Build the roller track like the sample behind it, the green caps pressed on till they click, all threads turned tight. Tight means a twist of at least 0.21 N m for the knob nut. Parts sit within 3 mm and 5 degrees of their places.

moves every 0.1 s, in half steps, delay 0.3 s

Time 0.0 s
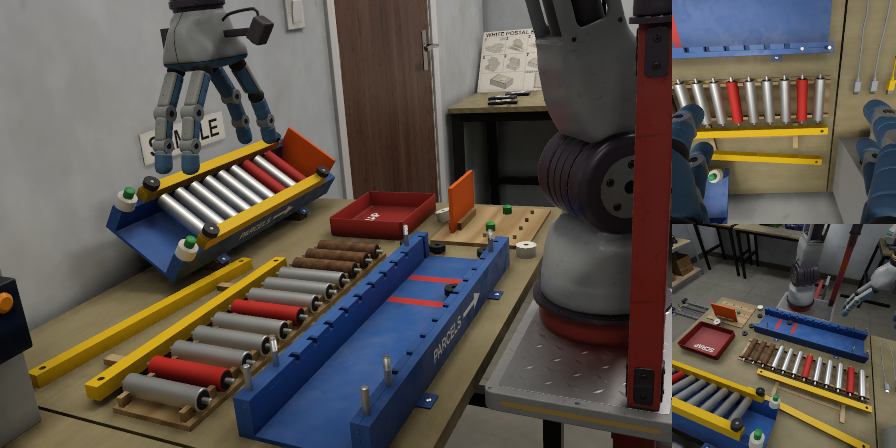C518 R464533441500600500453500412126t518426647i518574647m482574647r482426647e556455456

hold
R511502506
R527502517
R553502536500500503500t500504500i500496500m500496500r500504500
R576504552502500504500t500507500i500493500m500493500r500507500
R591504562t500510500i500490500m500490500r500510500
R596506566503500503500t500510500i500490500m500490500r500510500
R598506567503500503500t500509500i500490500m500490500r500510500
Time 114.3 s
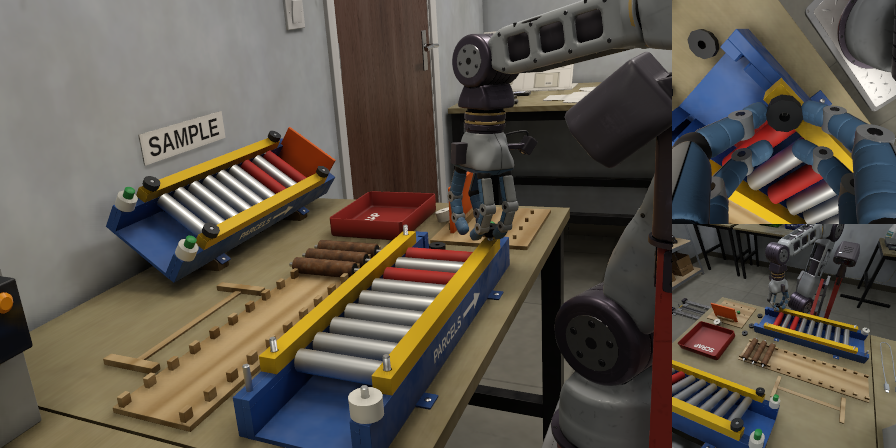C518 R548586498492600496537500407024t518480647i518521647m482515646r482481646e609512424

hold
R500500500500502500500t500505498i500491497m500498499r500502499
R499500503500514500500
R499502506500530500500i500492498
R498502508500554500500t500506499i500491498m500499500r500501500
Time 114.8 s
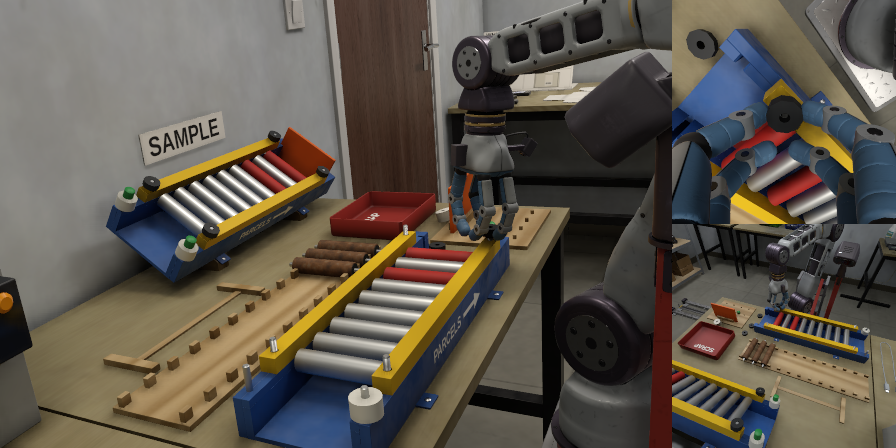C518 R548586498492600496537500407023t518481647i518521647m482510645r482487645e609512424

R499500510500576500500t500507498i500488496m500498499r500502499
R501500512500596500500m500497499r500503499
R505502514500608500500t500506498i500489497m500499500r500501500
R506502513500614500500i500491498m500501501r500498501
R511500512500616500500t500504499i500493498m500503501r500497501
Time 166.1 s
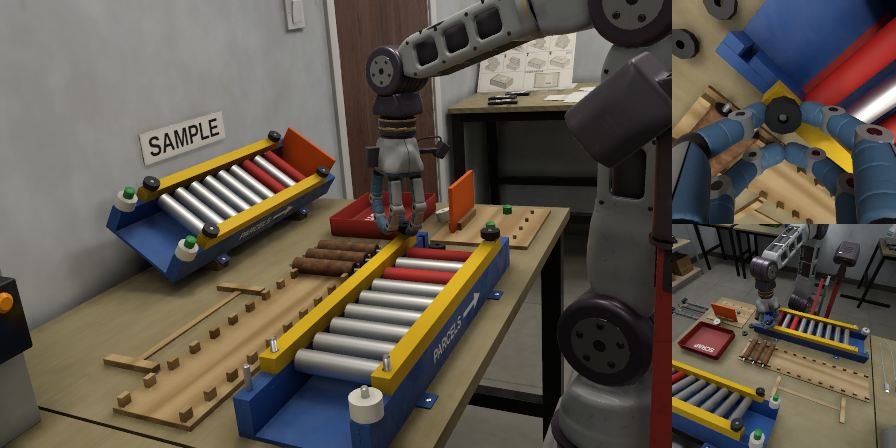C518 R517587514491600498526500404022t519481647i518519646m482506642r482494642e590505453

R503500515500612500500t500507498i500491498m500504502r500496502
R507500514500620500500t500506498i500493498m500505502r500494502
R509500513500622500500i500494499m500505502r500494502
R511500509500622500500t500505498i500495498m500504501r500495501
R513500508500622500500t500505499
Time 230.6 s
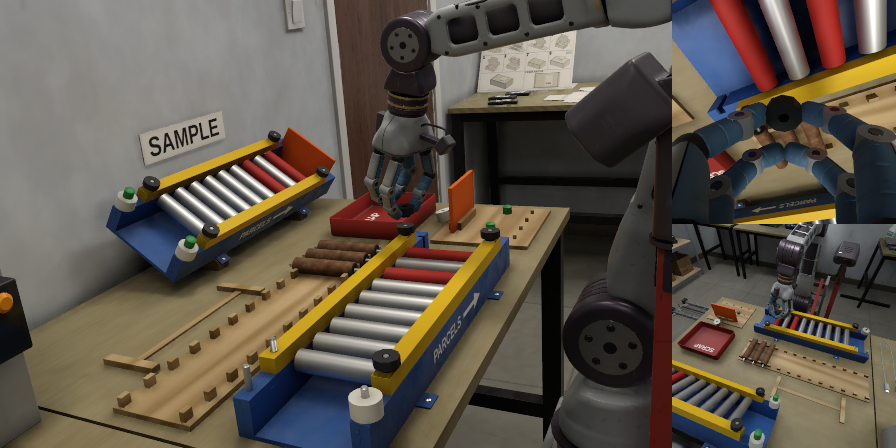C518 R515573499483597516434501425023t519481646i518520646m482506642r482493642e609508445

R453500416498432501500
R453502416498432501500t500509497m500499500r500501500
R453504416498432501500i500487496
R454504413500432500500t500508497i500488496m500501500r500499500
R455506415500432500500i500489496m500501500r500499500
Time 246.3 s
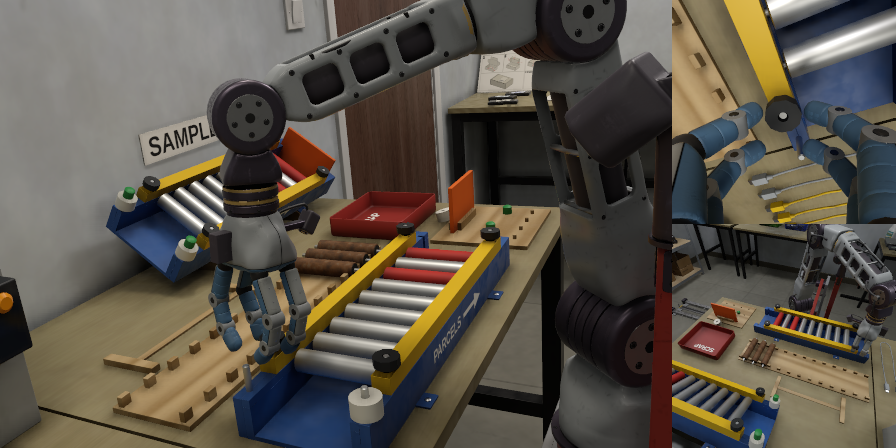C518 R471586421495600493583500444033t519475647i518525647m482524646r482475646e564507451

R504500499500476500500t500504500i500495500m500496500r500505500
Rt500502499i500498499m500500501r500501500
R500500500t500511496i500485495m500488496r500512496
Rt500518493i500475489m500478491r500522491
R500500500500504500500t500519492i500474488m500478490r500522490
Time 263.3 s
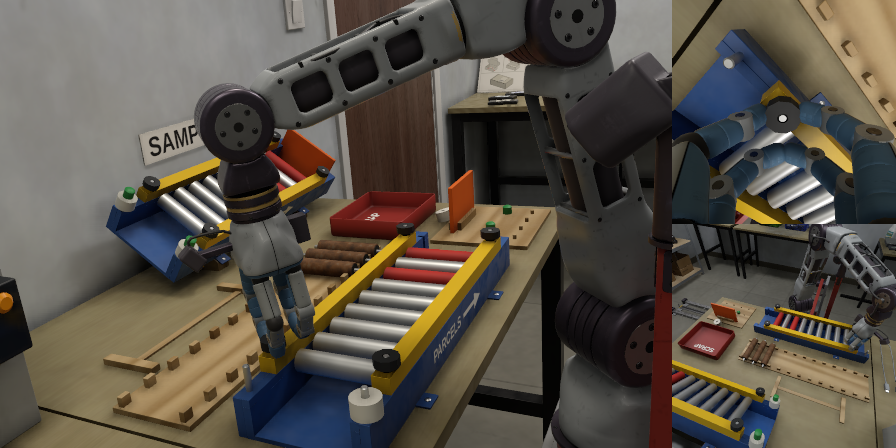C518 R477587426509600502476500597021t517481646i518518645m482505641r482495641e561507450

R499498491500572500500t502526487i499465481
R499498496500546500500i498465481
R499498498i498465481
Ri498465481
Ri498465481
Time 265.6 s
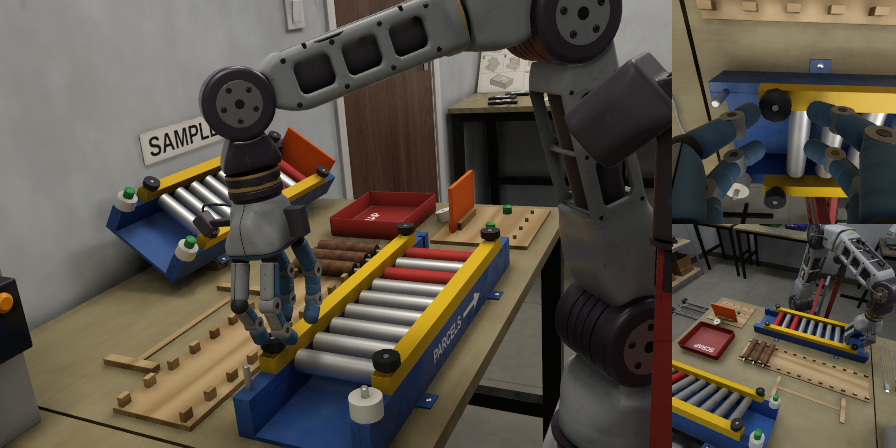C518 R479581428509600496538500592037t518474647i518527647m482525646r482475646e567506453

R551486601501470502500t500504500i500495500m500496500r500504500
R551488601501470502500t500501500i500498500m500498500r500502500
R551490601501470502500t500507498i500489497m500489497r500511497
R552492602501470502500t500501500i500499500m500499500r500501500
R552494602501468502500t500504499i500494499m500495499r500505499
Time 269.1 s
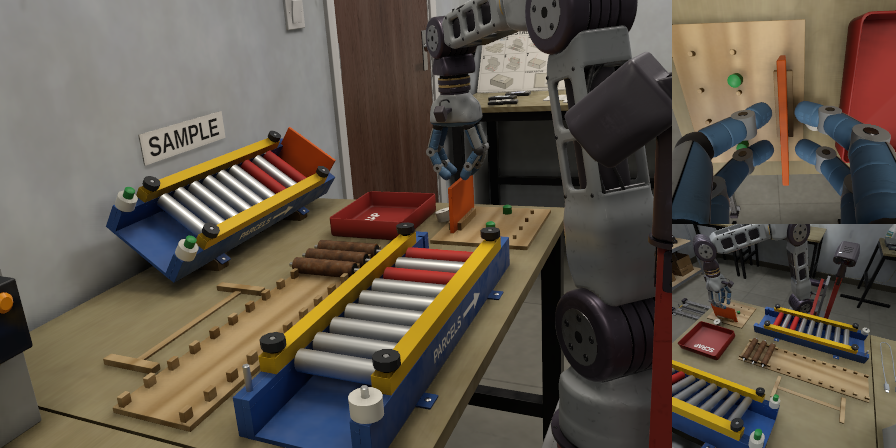C518 R552581568500600498412501547018t518483646i518517647m482517646r482483646e579507479

R500514500
hold
hold
Rt500503500i500497500m500497500r500503500
Rt500505500i500495500m500495500r500505500
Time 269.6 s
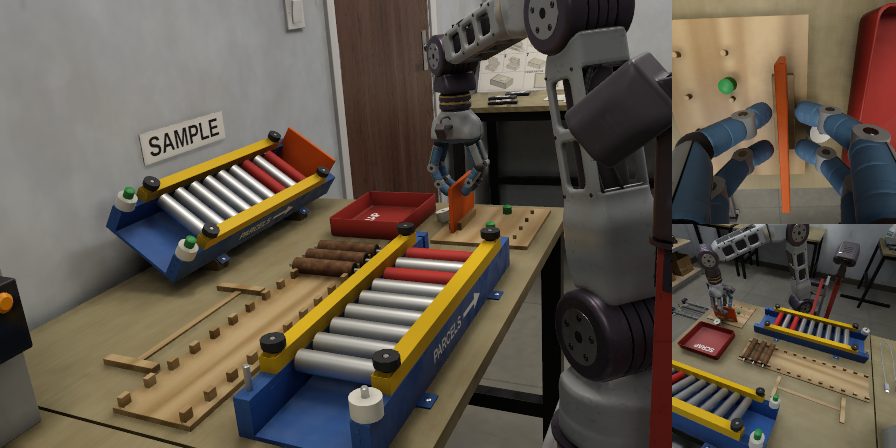C518 R552587568500600498412501547018t518483646i518517647m482517646r482483646e578507480

Ri500495500
Rt500505500i500495500m500495500r500505500
Rt500505500i500495500m500495500r500505500
Rt500505500i500495500m500495500r500505500
Rt500499500i500499500m500499500r500505500
Rt500510495i500485493m500486493r500514493
Rt500520489i500471483m500472484r500527484
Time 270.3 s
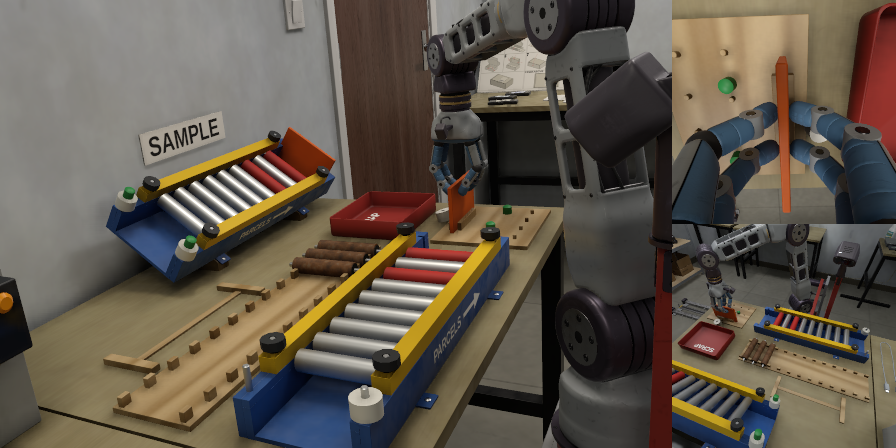C518 R552587568500600499412501547005t518490647i518511647m482511647r482489647e578507480

Rt500528483i500462474m500462474r500536474
Rt500526484m500463475r500535476
hold
hold
R500480500
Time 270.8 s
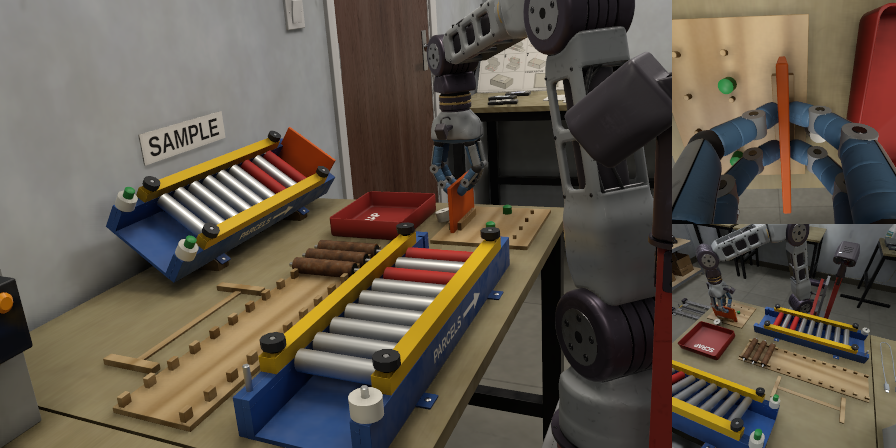C518 R552587568500600498412501547001t518492646i518509646m482509646r482492646e578507480

R499462496500496500500
R497450478500480500500
R493452457500462500500
R490458435500444500500
R489470423500432500500
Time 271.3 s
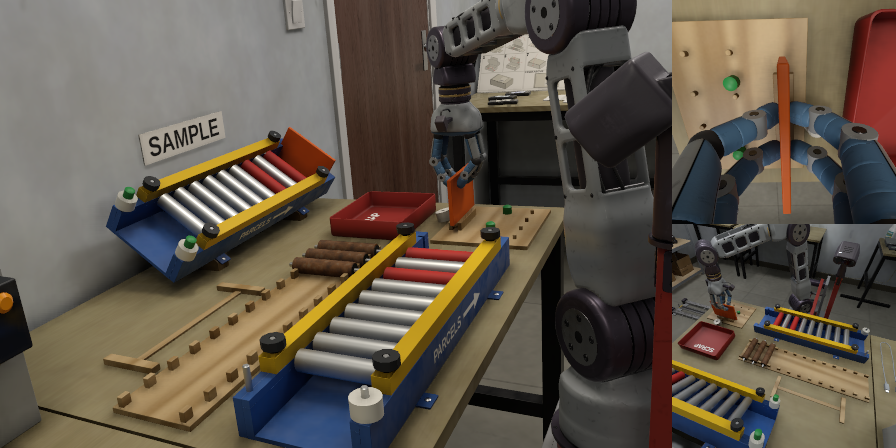C518 R552581566500600498409501542001t518492646i518509646m482509646r482492646e579507477

R487478417500426500500
R487484417500424500500
R486486415500424500500
R489490416497426499500
R489492416497426499500
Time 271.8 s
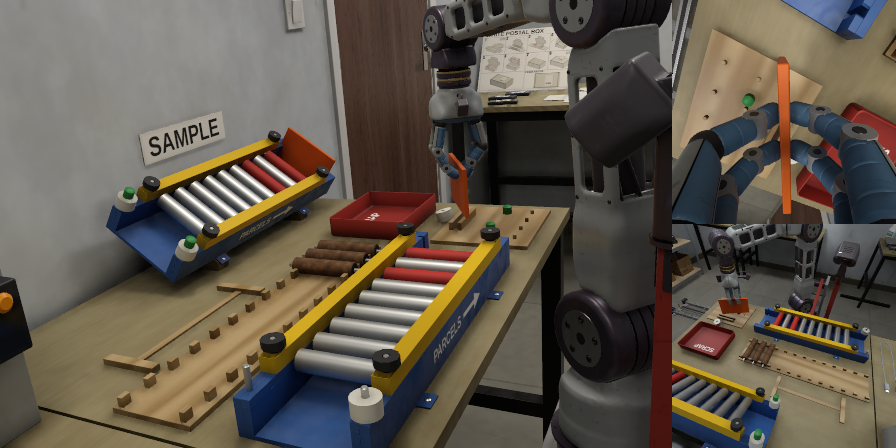C518 R549574548501600499401500485001t518492646i518509646m482509646r482492646e584505460

R489496419500426500500
R487498420500428500500
R489502426498432501500
R493508442498448501500
R495512460500466500500
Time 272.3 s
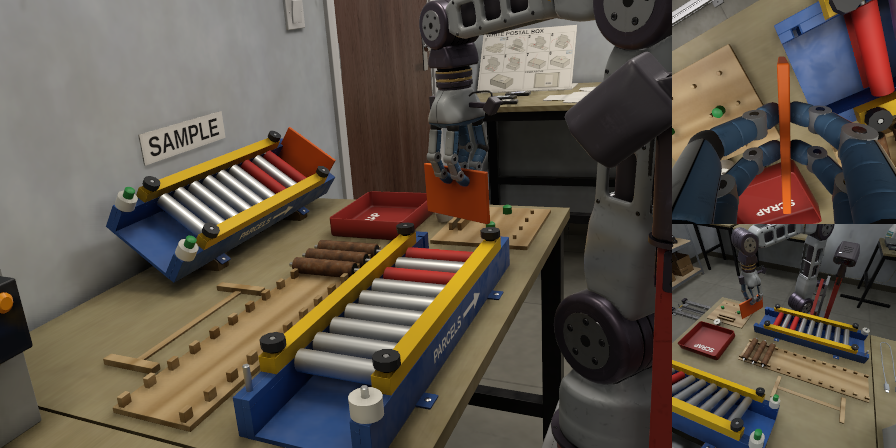C518 R546572526501600500430501428001t518492646i518509646m482509646r482492646e592505445

R497510481500484500500
R498502494500494500500
hold
hold
R501508502494500502500
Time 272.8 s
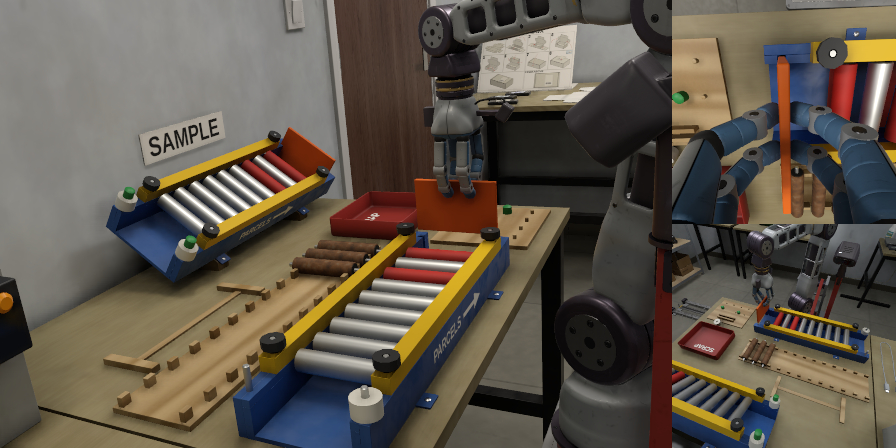C518 R544574517501600500453501412001t518492646i518509646m482509646r482492646e597507439

R501516504492498503500
R501518504
R500514500
R500512500
R500510500
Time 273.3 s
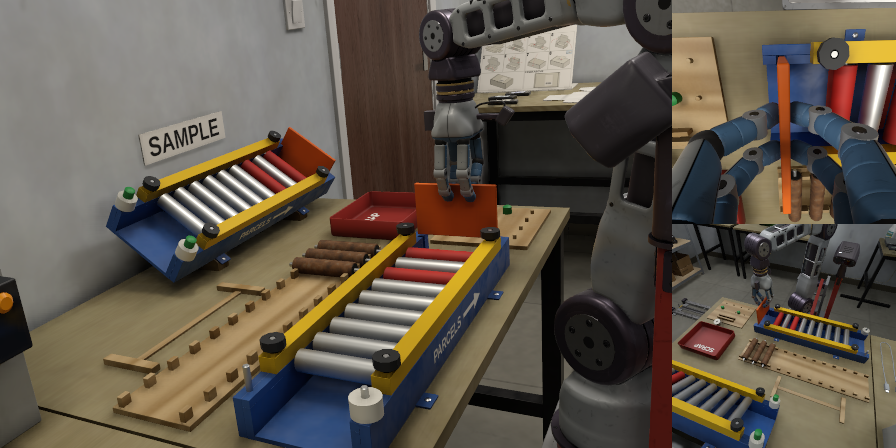C518 R544577518500600496454497411001t518492646i518509646m482509646r482492646e596506441

R500506500
hold
R500500500
hold
R500502500
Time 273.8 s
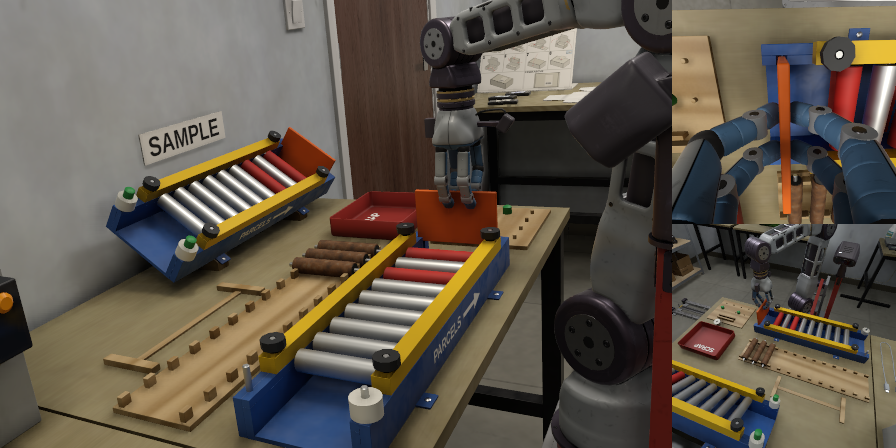C518 R544579518500600496454497411001t518492646i518509646m482509646r482492646e595506441

R500512500
R500526500
R500532500
R500532500
R500526500
R500522500t500519490i500470482m500471483r500527484
R500512500t500507497i500489495m500489495r500510495
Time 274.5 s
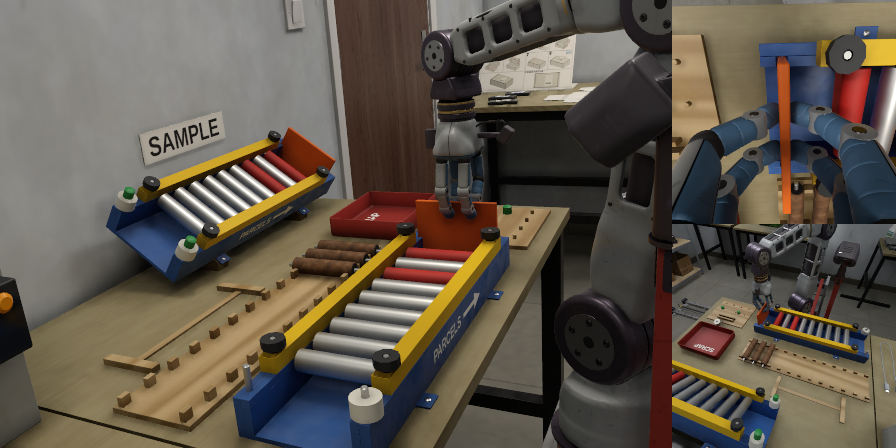C518 R544585518500600496454497411001t518492646i518509646m482509646r482492646e595506442

R500504500t500499500i500500501m500500501r500500501
Ri500501500m500501500r500499500
hold
R500502500t500500499i500500499m500500499r500500499
Rt500498499i500502499m500502499r500498499
Rt500495500i500505500m500505500r500495500
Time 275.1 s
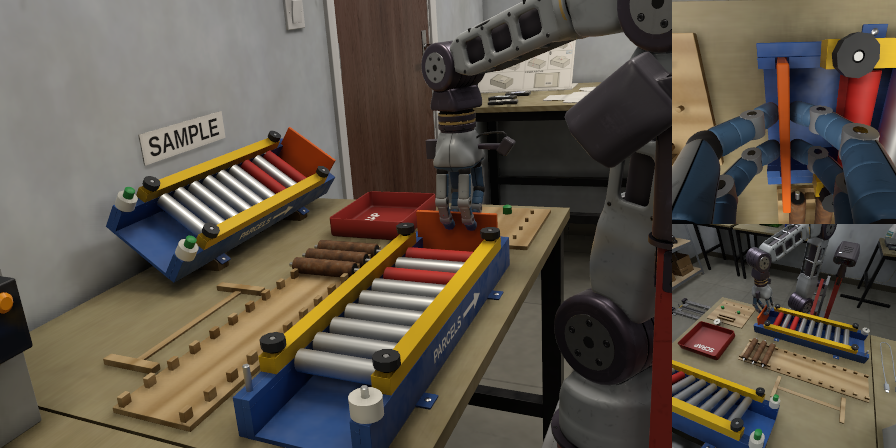C518 R544588518500600497454497411006t518490646i518512647m482512647r482489646e595506442

Rt500494501i500506500m500506500r500494500
Rt500496501i500504501m500503501
Ri500501500
R500496500r500500501
R500480500
R500460500
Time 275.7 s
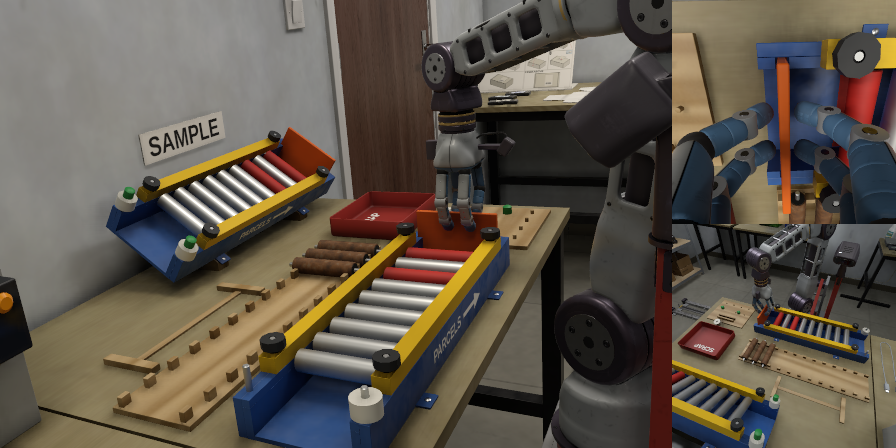C518 R544588518500600496454497411017t518484646i518517647m482517647r482484646e595506442

R501448504501506502500
R502450513501518502500
R502466532503548505500
R503486551508576509500t500498500i500501500m500502500r500498500
R504502563512594511500t500495500i500505500m500505500r500495500
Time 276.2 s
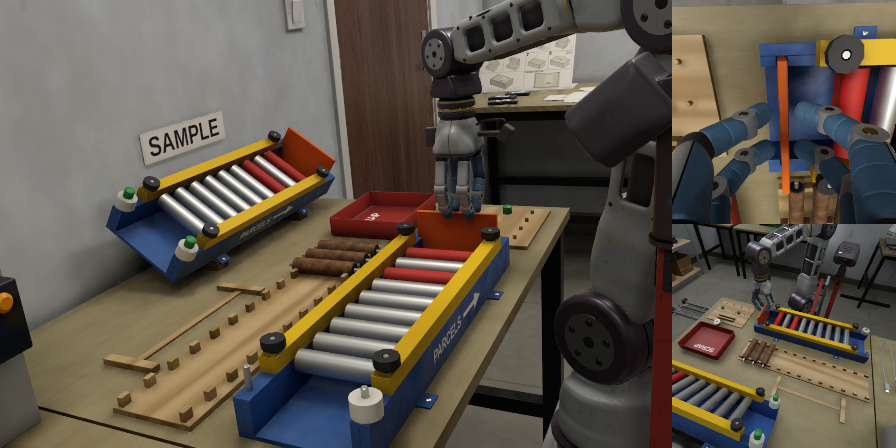C518 R545580518499600497452497413017t518484646i518517647m482516647r482484647e595506441

R504508567516602509500t500492500i500508500m500509500r500491500
R504512570516606506500t500491500i500510500m500509500r500490500
R505514572518606502500i500507500
R503518573519606499500
R502518571519606497500
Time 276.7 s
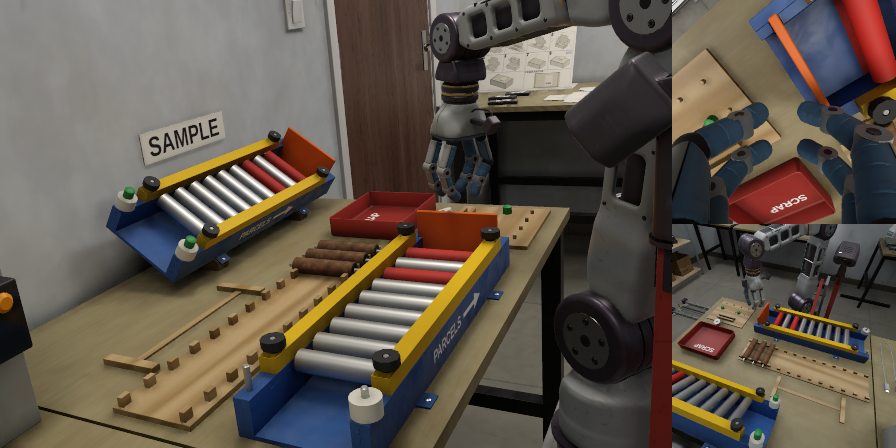C518 R545578533495599509406498467029t518477647i518522647m482522647r482478647e592505444

R500520572517608493500
R500520572515608490500
R500522575513608487500
R503522575512608485500
R503522575509606484500
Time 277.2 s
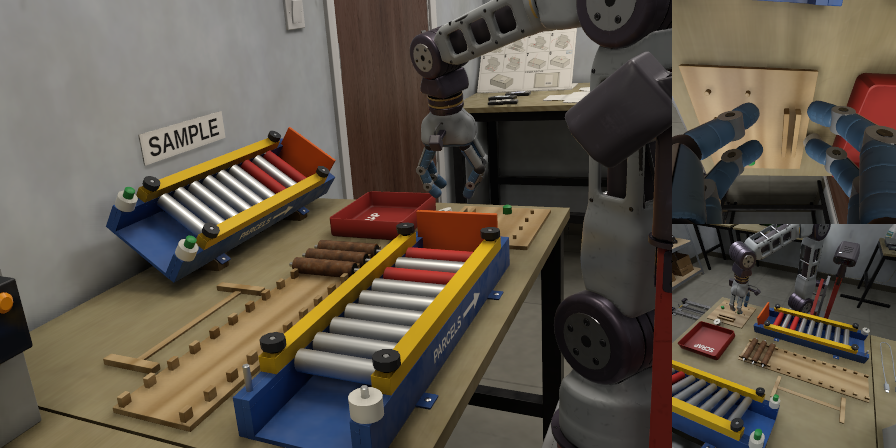C518 R547582551514597521417499556039t518473647i518527647m482527647r482472647e583505460

R503522575505606482500
R503524575502604482500
R505524572500598483500
R504518555498576487500
R504512538497552492500
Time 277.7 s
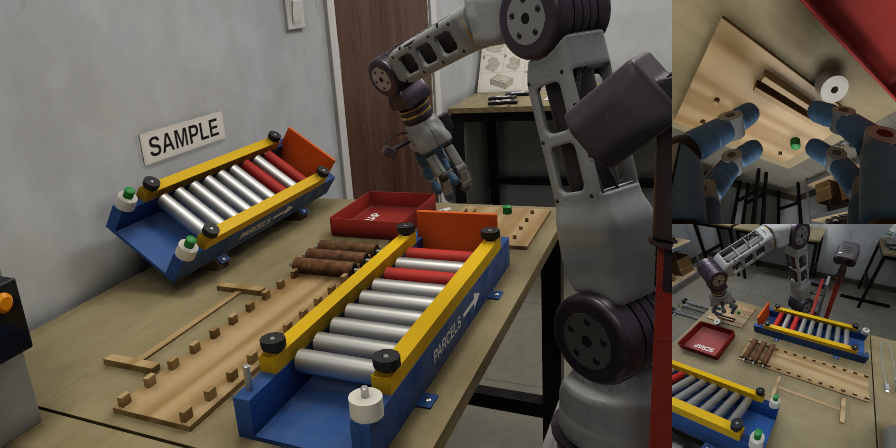C518 R548588570540591501496501600039t518473647i518527647m482527647r482472647e566512492

R502506518499528496500
R500502507
hold
R500500500
R501502497
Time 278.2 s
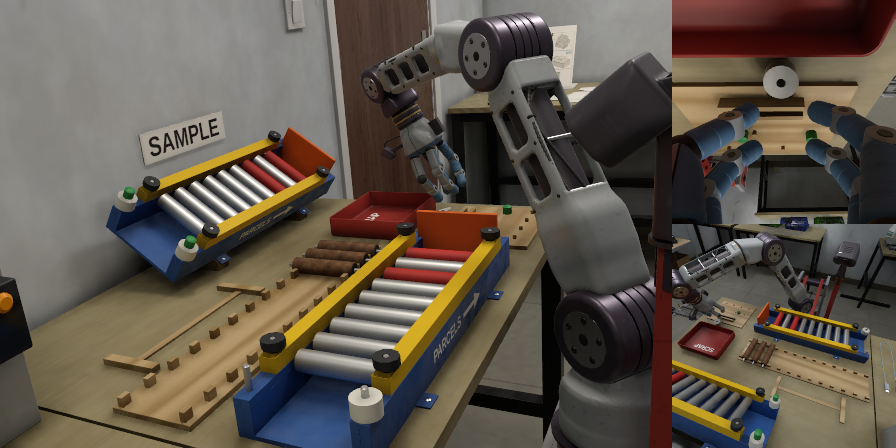C518 R549591580543588478546500589039t518473647i518527647m482527647r482472647e561521509

R501514497497500499500
R501528497494500499500
R500538500494500499500
R500536500
R500534500
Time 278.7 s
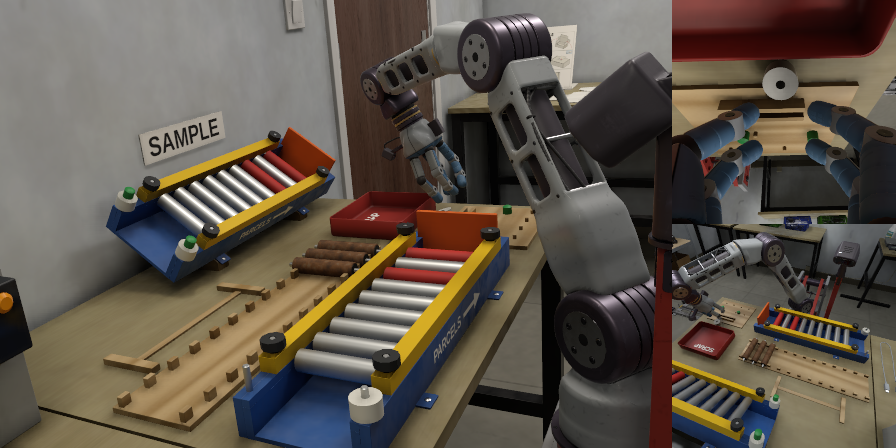C518 R549593580543587477546501589039t518473647i518527647m482527647r482472647e561522510

R500528500t500502500i500498500m500497500r500503500
R500518500t500505500i500495500m500494500r500506500
R500510500i500495500
Rt500505500i500495500r500505500
Rt500505499i500493498m500492498r500508498
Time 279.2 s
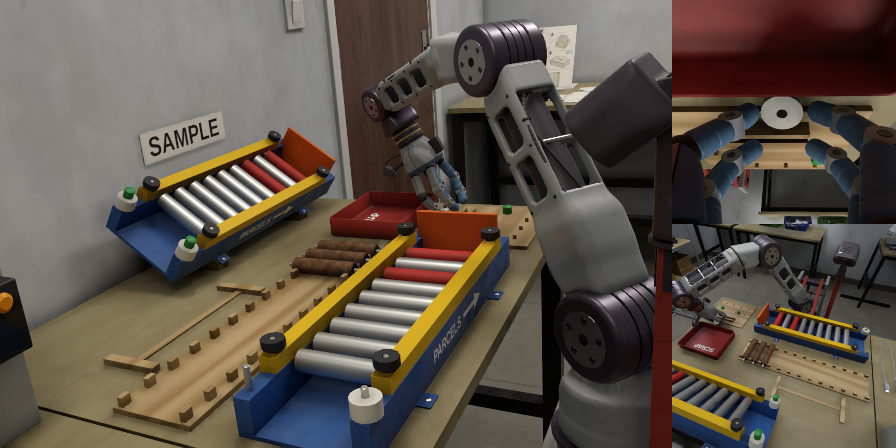C518 R549601580544587476546502589037t518474647i518527647m482526647r482474647e560523511

Rt500513495i500480492m500480492r500519492
Rt500520492i500471487m500473488r500527487
R501498497t500515494i500478491m500484493r500515493
R498480494500496500500t500512496i500482494m500497500r500503500
R494458487500492500500t500510497i500485496m500501501r500499501
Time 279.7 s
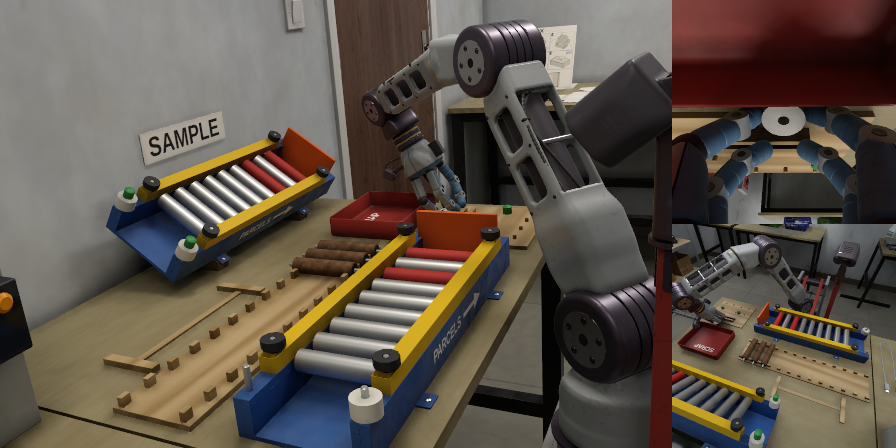C518 R549602580544587476546502589028t518478646i518522646m482510643r482490643e560523512

R481438465501476502500t500508497i500488496m500502501r500497501
R469428439499460503500t500506498i500490498m500504502r500495502
R457430415501446504500t500505498i500492498m500505502r500494502
R454442406501440504500m500505502
R452452400501438504500m500503501r500498501
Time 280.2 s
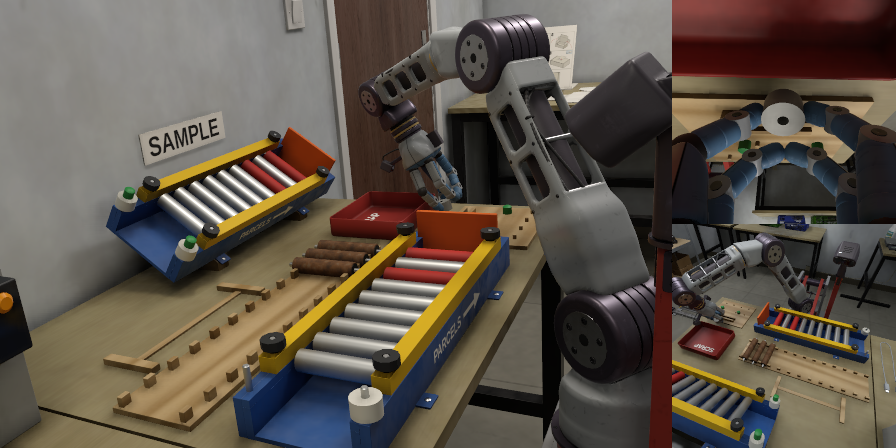C518 R547593575545587481535502594028t518478646i518522646m482508642r482492642e561517502

R452460400501436504500t500508497i500489496m500499499r500502499
R452468400499436506500t500510497i500486496m500495498r500505498
R452472400496436505500m500494498r500506498
R453476401496436505500t500512497i500483495m500493498r500506498
R453478401496436505500
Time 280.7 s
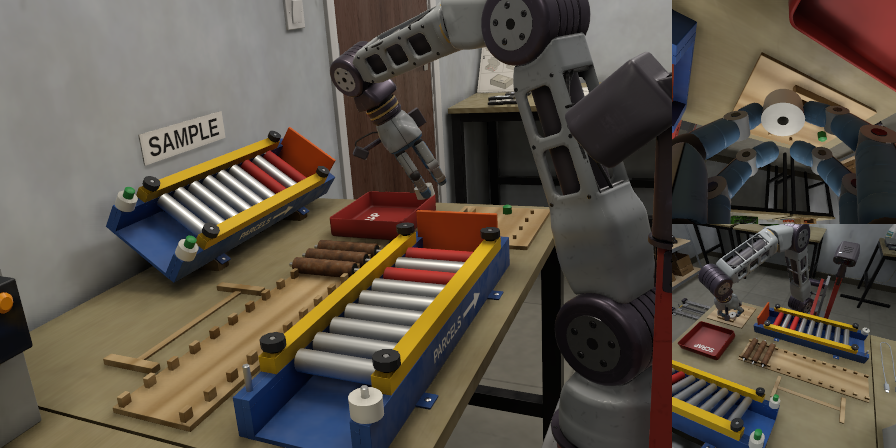C518 R534579551545589507482501598028t518478646i518522646m482512643r482488643e569507474

R453480401496436505500t500511497i500485496m500499500r500501500
R453484401496436505500t500508497i500489497m500503501r500497501
R453484401496436505500t500506498i500491498m500506502r500495502
R453486401495436503500t500505499i500493499m500507503r500493503
R454488403494436502500t500504499i500495499m500507502r500493503
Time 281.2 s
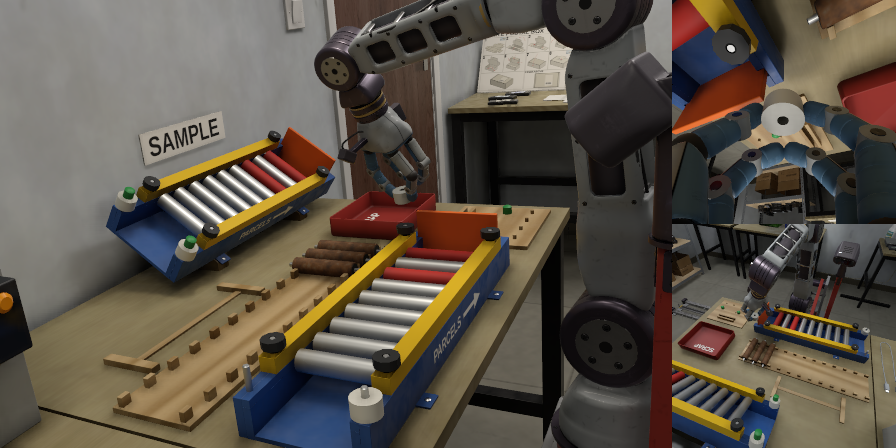C518 R522574527532591528431502572028t518478646i518522646m482507642r482493642e583505458

R454490403494436502500
R454492403494436502500t500503499i500495499m500504501r500497501
R454494403494436502500i500496499
R452494404494436502500t500504499i500494498m500500501
R452494404493436500500t500505498i500492497m500498499r500502499
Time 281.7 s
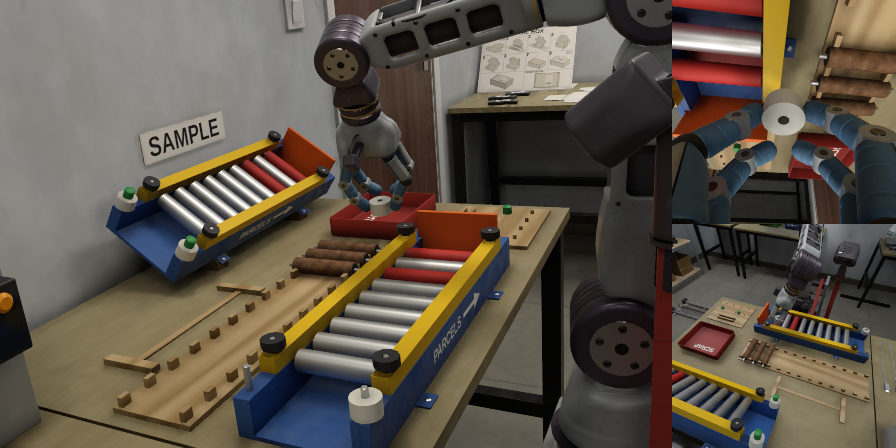C518 R509571502511592537403502523029t518478647i518523647m482515645r482484645e595505455

R452496404493436500500m500497499
R452498404493436500500t500506498i500493498
R451498405494436499500t500508498i500490498m500496499r500504499
R451500405493436497500t500510498i500488497m500494498r500506498
R451502405493436497500
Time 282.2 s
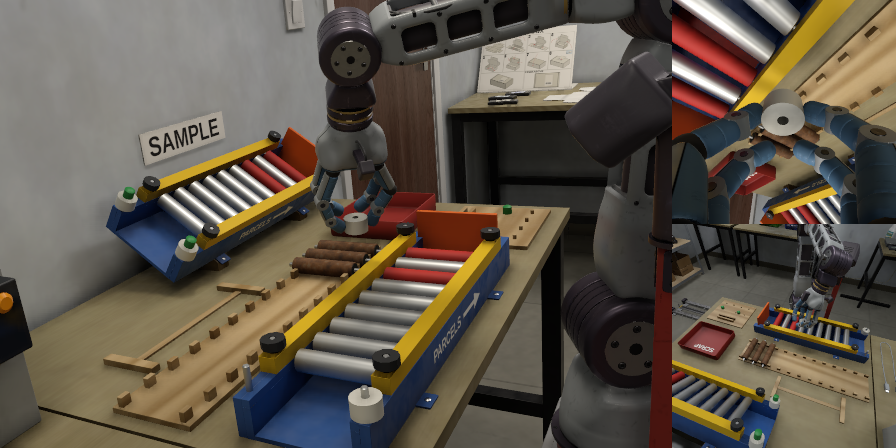C518 R497569477490594533406502467029t518477646i518522646m482515645r482485645e598505457

R452504404493436497500t500507498i500489497m500499500r500501500
R451506405495434496500t500505498i499492497m500503501r500497501
R451508405495434496500t500504499i499494498m500505502r500495502
R451510405496436498500t500503499i499495499m500506502r500494502
R451512405498436497500i499496499m500505501r500495501
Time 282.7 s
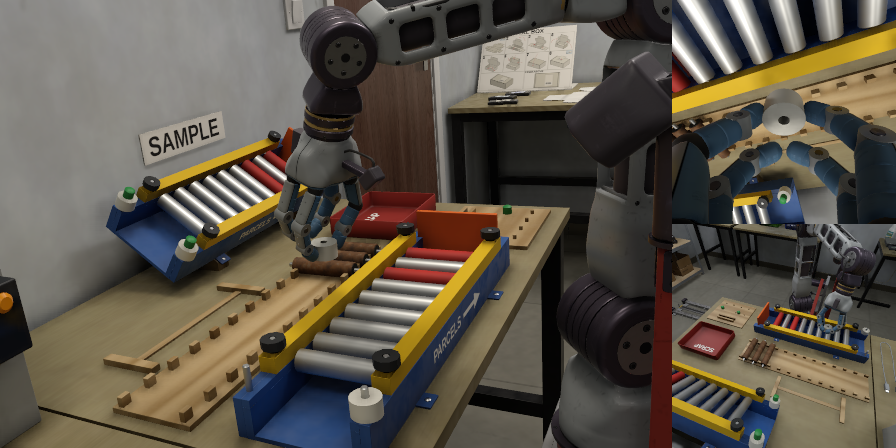C518 R484570452478596519438501421028t518478647i518523647m482510644r482490643e590505458

R451516405498436497500t500502499i499497499m500504501r500496501
R451520405497436495500i499497499
R453526409498436497500t500504499i499494499m500499500r500501500
R456534416499440496500t500507498i499490497m500495498r500505498
R467538440501458497500t500508497i499488496m500492497r500507497
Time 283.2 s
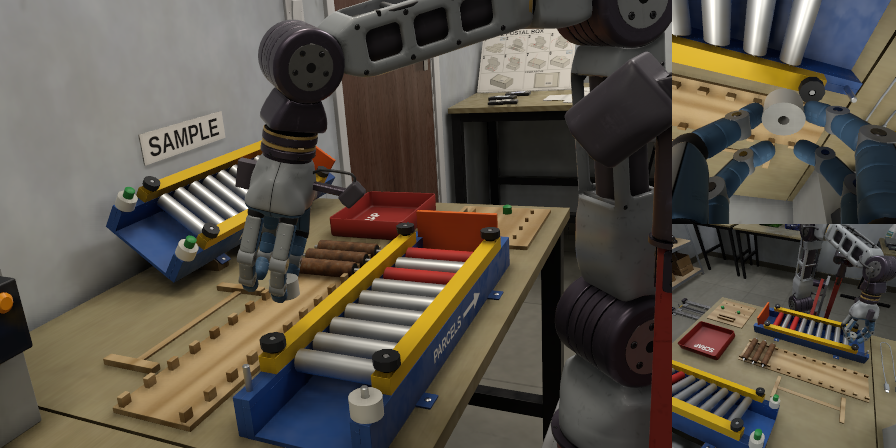C518 R471573428475597503491501400030t518477647i518523647m482517646r482483646e576505454

R481536465499476498500i499489497m500495498r500505498
R493520486498490501500t500506498i499491498m500499500r500501500
R498508497i499491498
Ri499491498
Ri499491498
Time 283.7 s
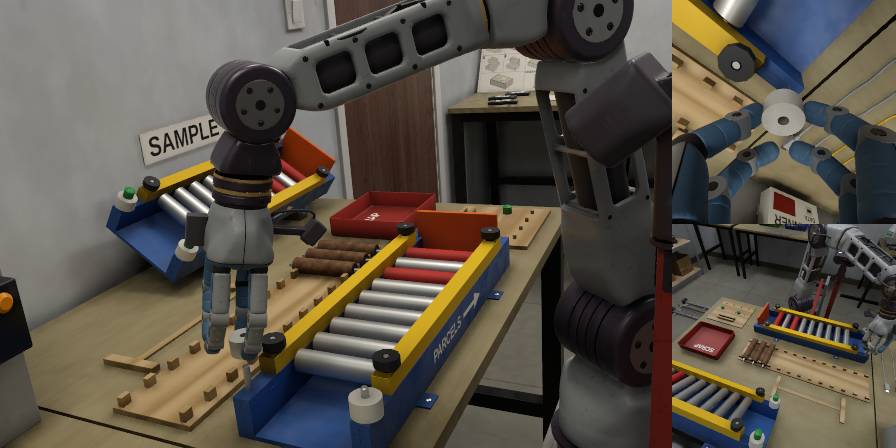C518 R463581412478597494529500404028t518478646i518522646m482511643r482489643e564507449

R500502500t501505499i499492498m500502501r500498501
R500504500498500501500i499493498
R501508502498500504500t500504499i499493498m500503501r500498501
R499510503i499494499r500498501
R500512500t500503499i499495499m500503501r500497501
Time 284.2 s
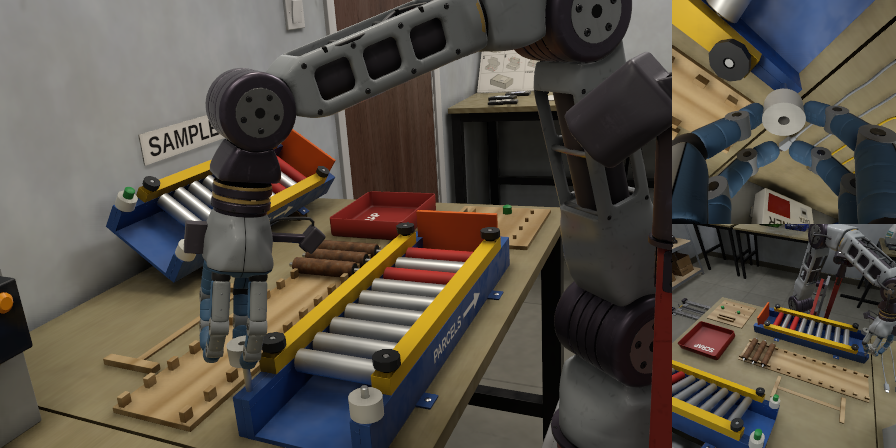C518 R463582411478597493529500404028t518478646i518523647m482512645r482487644e565507449

R500514500i499496499m500503501
R500512500r500497500
R500508500i499495499m500501500r500499500
Rt500504499i499494498m500499499r500501499
Rt500505499i499492498m500497499r500503499
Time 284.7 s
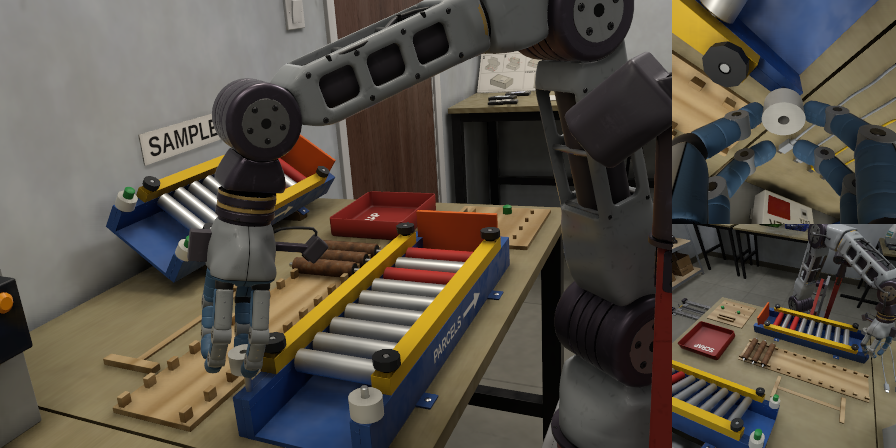C518 R463585412476597492529500404029t519478647i518523647m482516646r482484646e565507449

Rt500506498i499491497m500496499r500504499
R500500500t500507498i499490497m500496499r500504499
R500508500t500506498i499491497m500498499r500502499
R500518500t500505499i499493498m500501500r500499500
R500524500t500504499i499494499m500502501r500498501
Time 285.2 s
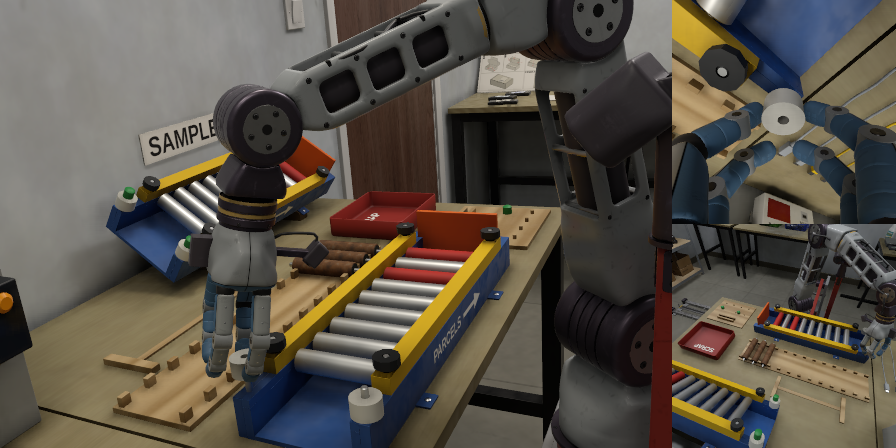C518 R463585412476597492529500404028t519478647i518522647m482514645r482486645e565507449

R500522500i499495499m500503501r500497501
R500516500t500504499
R500512500t500503499i500496499
Rt500501500i500499500m500499500r500501500
Rt500499500i500501500
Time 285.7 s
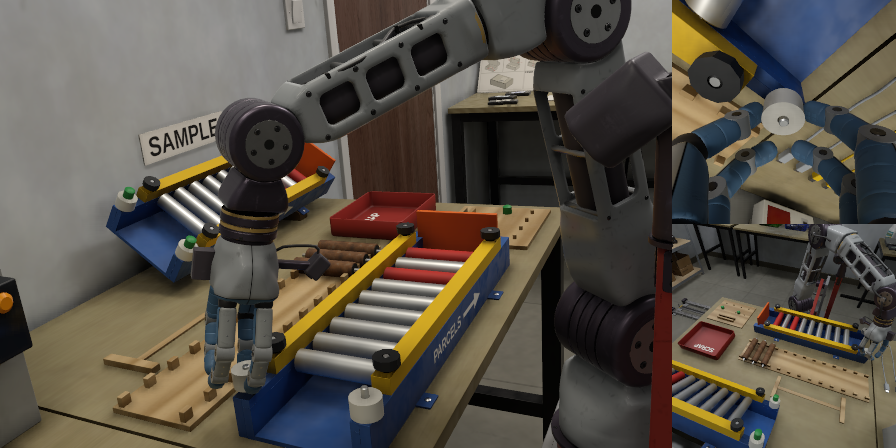C518 R463590412476597492529500404029t519478647i518523647m482514645r482485645e564507449

R500502500m500500499r500500499
Rt500499500i500501500m500501500r500499500
Rt500499500i500501500m500502500r500498500
Rt500497500i500503500m500504501r500496501
Rt500497500i500503500m500507501r500493501
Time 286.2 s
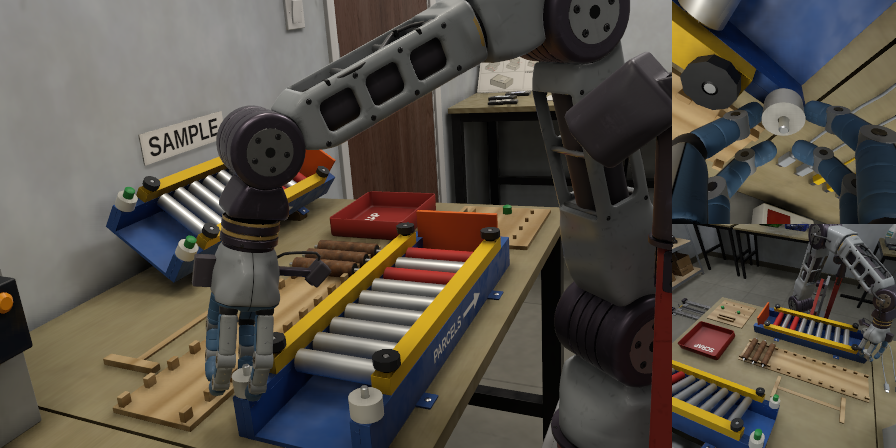C518 R463591412476597492529500404031t519476647i518524647m482514645r482485645e564507449

Rt500498500i500501500m500509501r500492501
Rr500493501
Rm500505501
Rr500497501
hold
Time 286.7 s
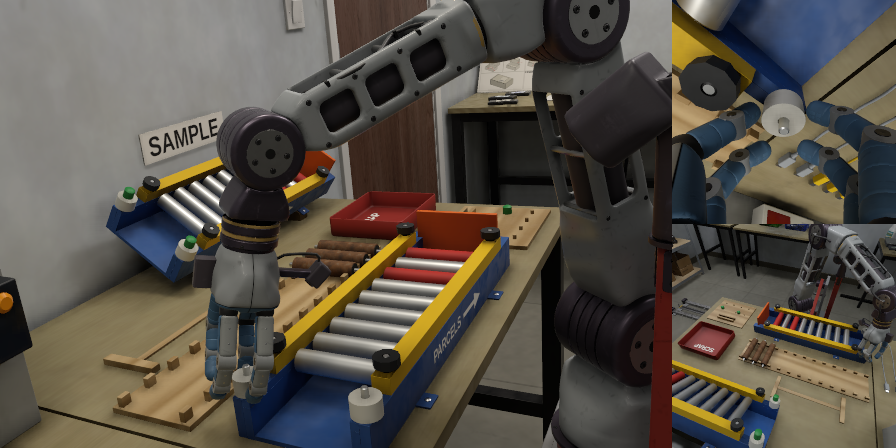C518 R463591412476597492529500404037t519473647i518526647m482522646r482478646e564507449

hold
R500480500
R502460503
R509442513500504500500
R519438528499510498500
R537444555501520497500
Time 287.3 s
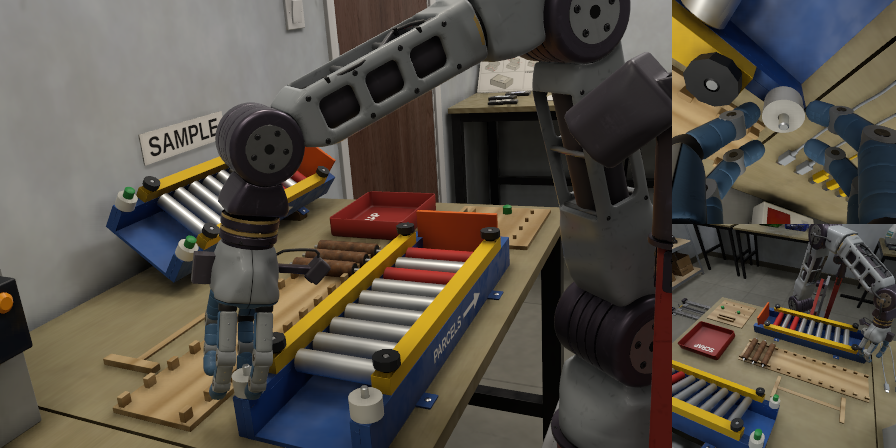C518 R463587412476597492529500404037t519473647i518526647m482525647r482474647e565507449

R551458576501530497500t500503500i500497500m500498500r500502500
R560470590501536497500t500506500i500495500m500495500r500505500
R564480592501536497500t500508498i500489497m500489497r500511497
R565486593502536496500t500502500i500498500m500499500r500501500
R565488593502536496500t500503499i500496499m500497499r500503499
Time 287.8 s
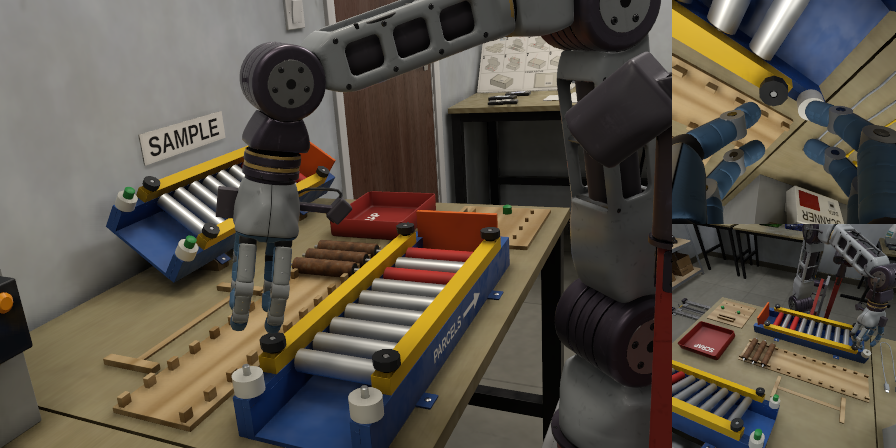C518 R473575427476597497510499400032t519476647i518524647m482524647r482476647e578505455

R564490595501538494500t500499501i500502501m500503501r500498501
R564494595499538496500r500499501
R564496595499536496500
R565496593501536497500
R564498595502536496500i500501500
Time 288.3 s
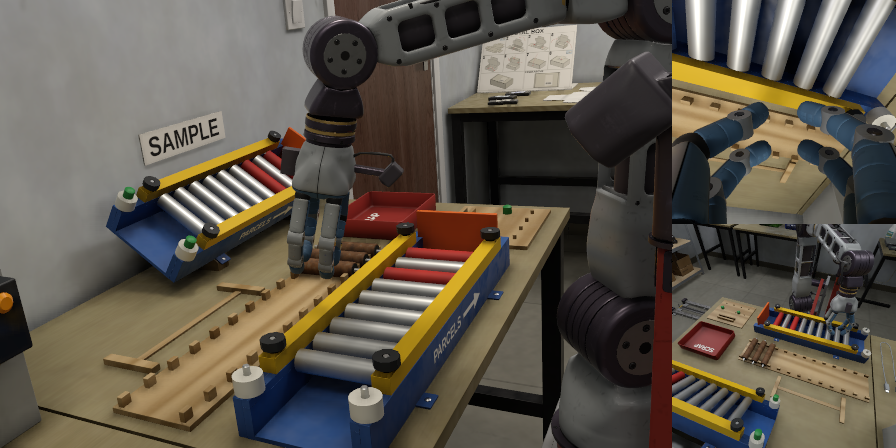C518 R490572451480598504477499403024t519480647i518520646m482520646r482480646e597505458

R565500596501538497500
R565502596499538496500
R564502595499538496500
R562504596499536496500
R564504595501536497500
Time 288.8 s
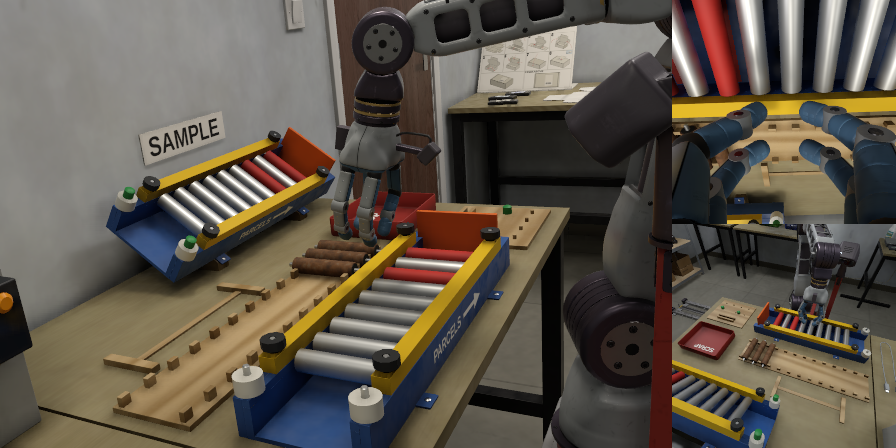C518 R507572475484598509447499415025t519479647i518521647m482521646r482479647e610508452

R565506596501536497500
R563506597499536496500
R563508597499538496500
R562510596499538496500
R563512597501536497500
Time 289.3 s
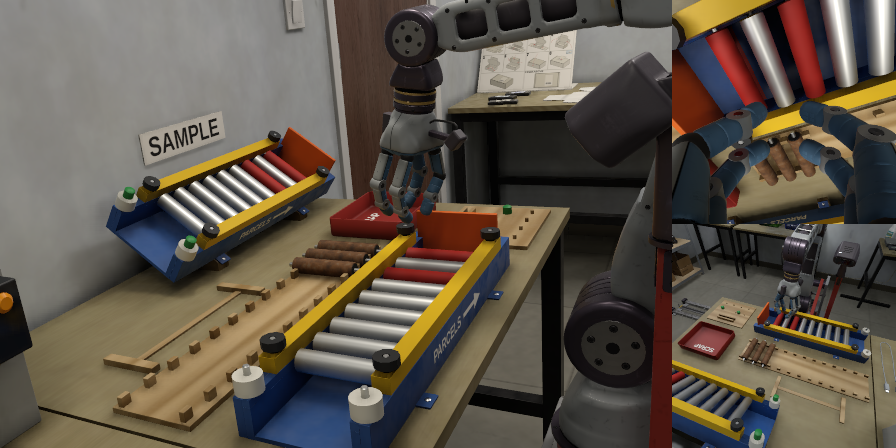C518 R524573499490599511423499436026t519479647i518521647m482521646r482479647e610509441

R563512597499536498500
R563514597499536498500
R561516598498536497500
R563518597498536497500
R563522597499536498500
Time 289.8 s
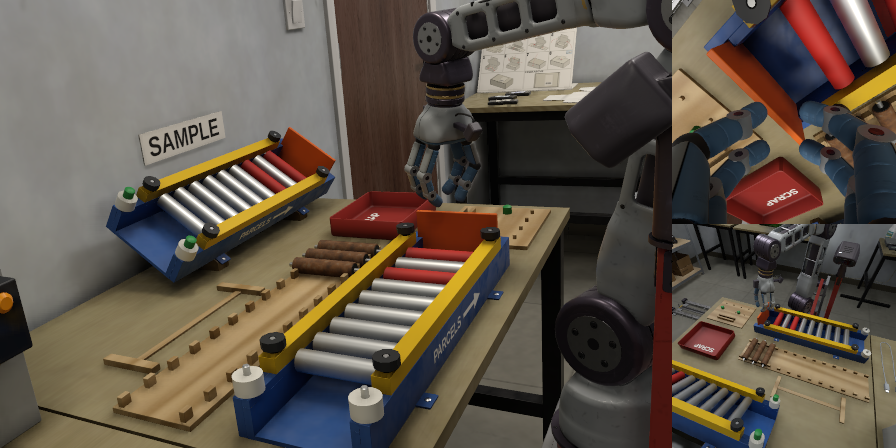C518 R540576523495599511407499464026t519479647i518521647m482521646r482479647e598507439

R562526596499536498500
R559530595499536498500
R556538590499534498500
R551548579499530498500
R533548553501518497500
